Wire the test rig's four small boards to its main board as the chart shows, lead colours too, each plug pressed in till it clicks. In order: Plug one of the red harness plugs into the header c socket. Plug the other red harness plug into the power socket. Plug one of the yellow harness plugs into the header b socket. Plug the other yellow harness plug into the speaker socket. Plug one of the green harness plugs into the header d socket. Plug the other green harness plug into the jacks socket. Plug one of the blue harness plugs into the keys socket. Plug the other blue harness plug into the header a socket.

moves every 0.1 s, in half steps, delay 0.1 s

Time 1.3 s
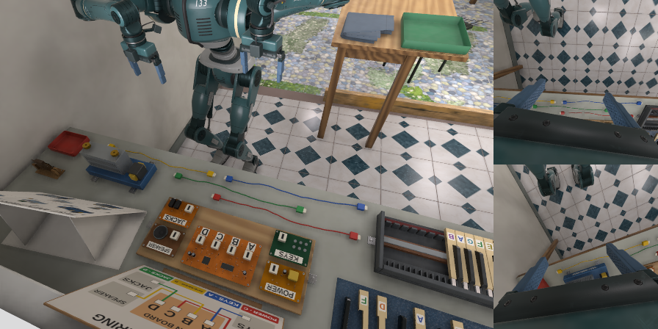C553 R405635454501600500588500452110e350591504 L505623433500600499588500452110e563582478

hold
B501501500
B502503501
B504507502
B507511502
B509514503
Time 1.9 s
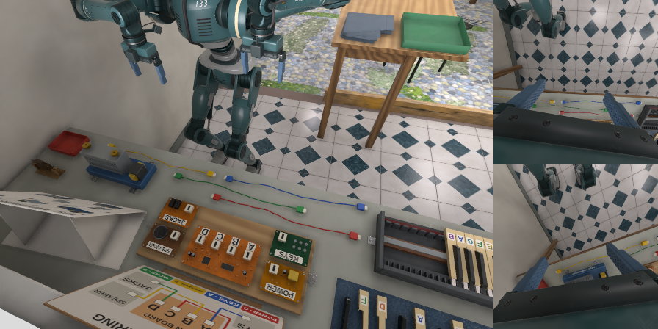C553 R406635453501600500588500452110e351591502 L506623432500600499588500452110e564582477

B511517504
B513520505
B515523505
B517526506
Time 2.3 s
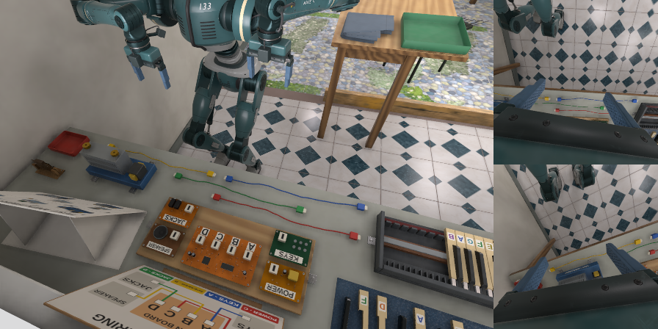C553 R411635445501600500588500453110e355591494 L511623425500600499588500453110e569582471

B519528507
B520531507
B521533508
B523535508
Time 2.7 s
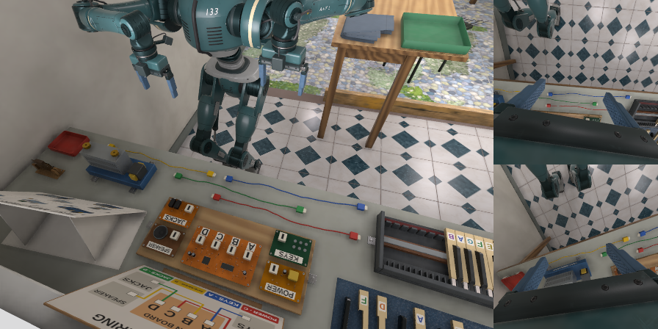C553 R420635431501600500589500455110e363591479 L520623414500600499589500455110e577582460

B524536509
B524538509
B525539509
B526539509
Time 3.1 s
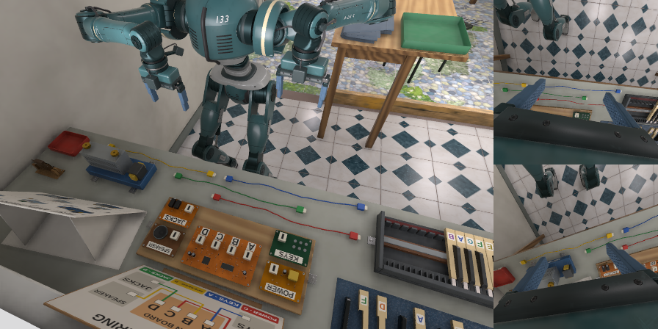C553 R432635414501600500590500457110e374591461 L532623399500600499590500457110e588582448

B526539509
B526540509
B526540509
B525540509
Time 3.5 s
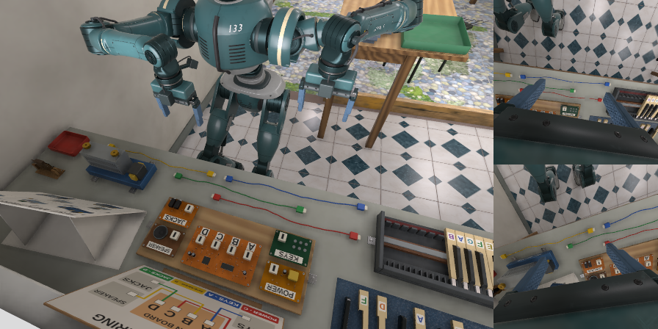C553 R445635396501600500591500460110e386591441 L546623383500600499591500460110e600582433

B524539509
B524537509
B524535509
B523534508
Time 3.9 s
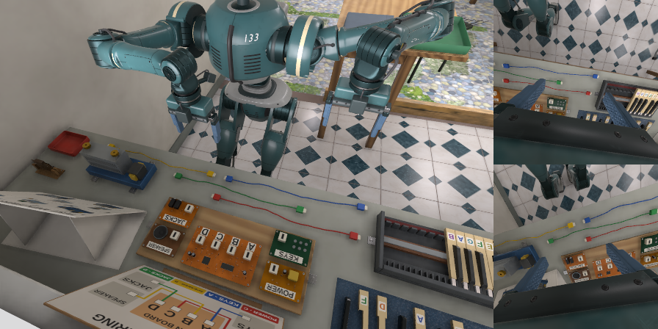C553 R459635378500600500593500462110e398591422 L560623369500600499593500462110e613582420

B521533507
B519531507
B518528507
B516525506
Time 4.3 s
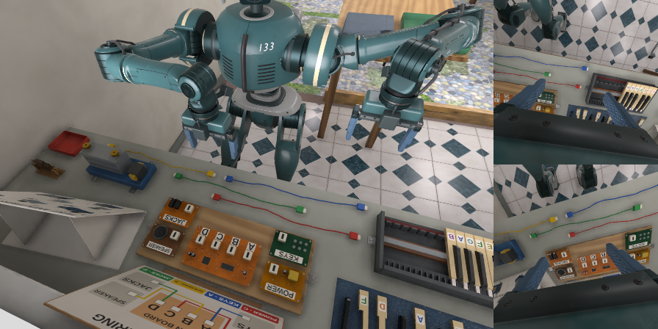C553 R471635364500600500593500464110e409591406 L572623356500600499593500464110e624582409

B514522505
B513519504
B511516504
B509513503
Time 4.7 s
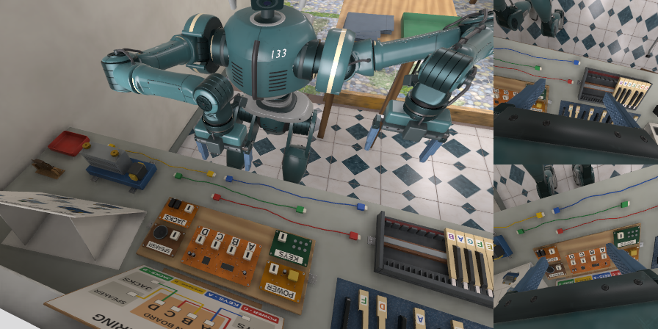C553 R479635354500600500594500466110e417591395 L581623348500600499594500466110e632582401

B506509502
B504506501
hold
hold
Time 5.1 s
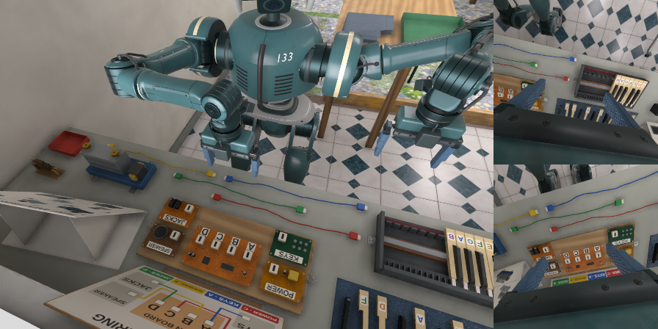C553 R483635349500600500594500466110e420591390 L584623344500600499594500466110e635582398

hold
hold
hold
E499500
E485503
